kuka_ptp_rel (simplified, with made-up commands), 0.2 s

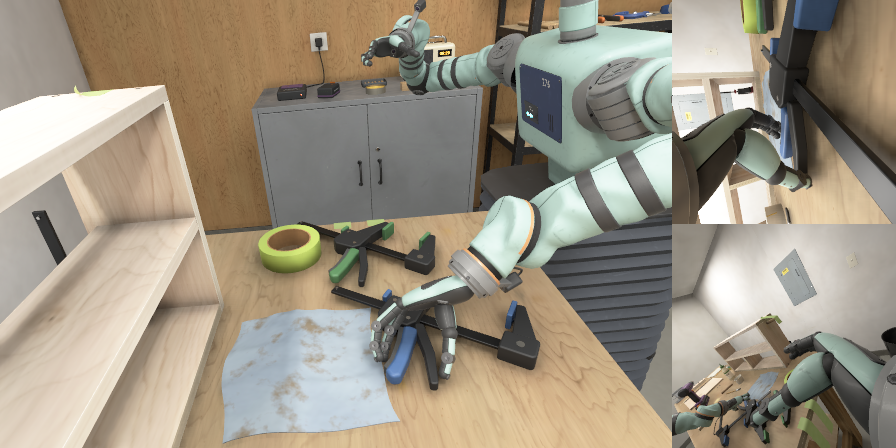R joints 55 63 -16 136 -121 50 -87, 415 -47 300, -13 97 -19, 99 14 1, 81, tips 13 -10 103, 18 89 104, 3 90 105. L joints 70 109 -91 119 26 -38 54, 476 512 18, 29 61 -74, -90 43 0, 66, tips 13 -2 105, 18 -79 106, 4 -81 105. Torso joints 202. Camera 550 881 422, 2 -88 -48, -100 3 -8

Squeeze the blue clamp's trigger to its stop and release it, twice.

L: PTP_REL {A1 -0.12, A2 -0.12, A3 -0.04, A4 -0.12, A5 -0.30, A6 0.05, A7 0.24}
L: GRIP(49.4)
L: SET_thumb({thumb_x 0.0, thumb_y -9.9, thumb_z 0.1})
L: SET_index({index_x 0.0, index_y 9.9, index_z 0.1})
L: SET_middle({middle_x 0.0, middle_y 11.3, middle_z 0.0})
